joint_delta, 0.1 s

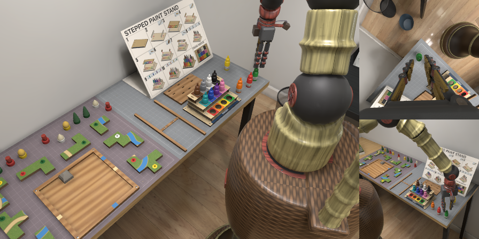R joints 81 29 36 78 0 36 -96, 126 -605 905, 0 0 -100, -25 97 0, 31. Torso joints 314. Base. Camera 229 581 1722, 14 -68 -72, -98 -20 0

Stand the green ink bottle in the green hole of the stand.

R500504501498500496500501 B500500500
